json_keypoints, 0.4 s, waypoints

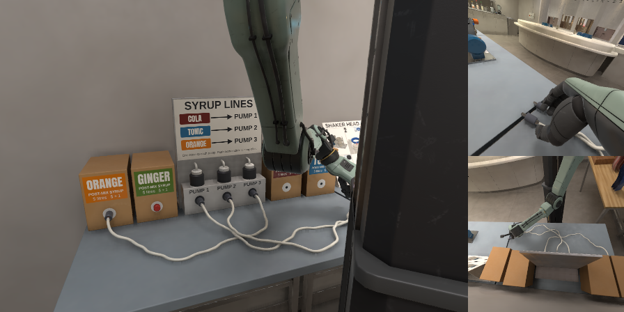R -102 -607 59, -15 -34 -93, -91 41 -1, 33, tips 20 30 148, 30 82 150, 8 82 150, -13 48 79. Base. Camera -39 344 438, 37 -89 -26, -92 -38 -1
{"arm": {"points": [-84.0, -565.3, 170.0, -77.8, -617.4, 58.9, -125.9, -595.9, 58.6], "thumb": [19.8, 30.1, 148.4], "index": [30.5, 81.8, 149.8], "middle": [7.8, 82.0, 149.7], "ring": [-13.4, 48.5, 79.5]}, "base": [0.0, 0.0, 0.000]}

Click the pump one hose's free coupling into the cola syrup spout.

{"arm": {"points": [-92.9, -581.4, 160.1, -87.1, -629.3, 47.1, -135.0, -607.9, 47.7], "thumb": [19.5, 29.7, 148.3], "index": [30.5, 82.3, 149.8], "middle": [8.2, 82.6, 149.6], "ring": [-13.4, 48.3, 79.0]}}
